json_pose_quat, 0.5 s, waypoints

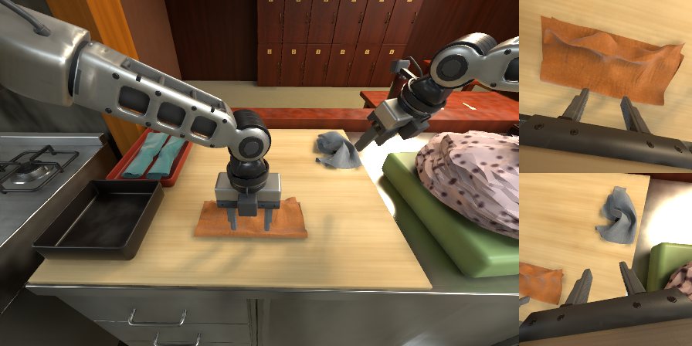R 551 -253 149, 40 18 -90, 39 -92 0, 50. L 406 19 43, 0 0 -100, -3 -100 0, 58. Base. Head 0 40. Camera 125 0 415, 77 0 -64, 0 -100 0
{"right": {"position": [0.551, -0.253, 0.149], "rotation": [0.047, -0.955, -0.196, -0.219], "gripper": 0.050}, "left": {"position": [0.406, 0.019, 0.043], "rotation": [0.001, 1.000, -0.013, 0.002], "gripper": 0.058}, "base": [0.000, 0.000, 0.000], "head": [-0.001, 0.697]}

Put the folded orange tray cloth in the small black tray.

{"left": {"position": [0.405, 0.020, 0.023], "rotation": [0.000, 1.000, -0.017, 0.018], "gripper": 0.070}}
